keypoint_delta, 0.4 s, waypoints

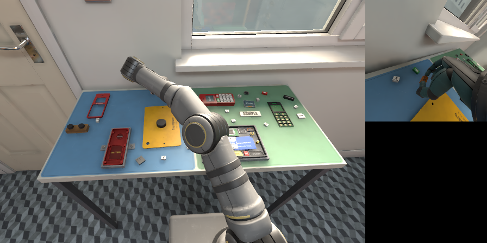R -93 481 604, -14 96 26, 87 0 49, 9, tips 14 23 90, 15 53 92, 5 37 57. Base. Head -3 48. Camera 1326, 0 74 67, 100 0 0

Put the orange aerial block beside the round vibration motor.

R500500500504500502496500498t500501499i501497499m500500500 B500383500 E499500
